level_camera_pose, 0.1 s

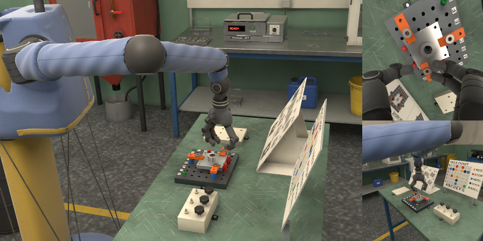R 109 841 1566, -1 100 2, -67 -2 74, 37, tips 0 -31 159, 15 29 160, -15 29 160. Base. Camera 945, -3 42 91, 100 6 0
R527710642499600502433498574037t500500500i500500500m500500500 B500500500

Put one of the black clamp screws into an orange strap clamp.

R525709632500600502460498592040t500499500i500501500m500501500
